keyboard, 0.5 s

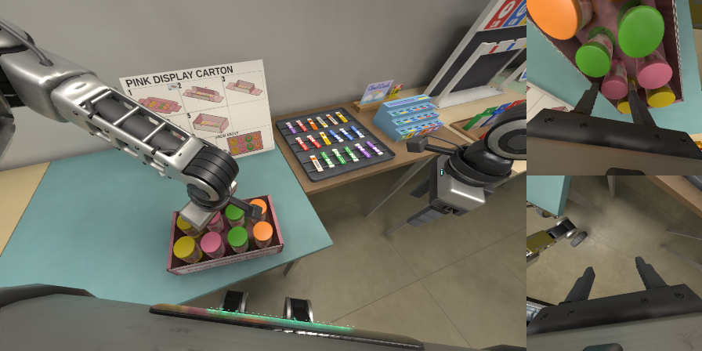R 347 355 189, 0 100 0, 52 0 85, 73. L -128 393 189, -27 95 16, -52 0 -86, 53. Base. Head 6 52. Camera 483, 0 79 61, 100 0 0

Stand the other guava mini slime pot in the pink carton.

L> a49 r47 w20 k3 q3 l6 z15
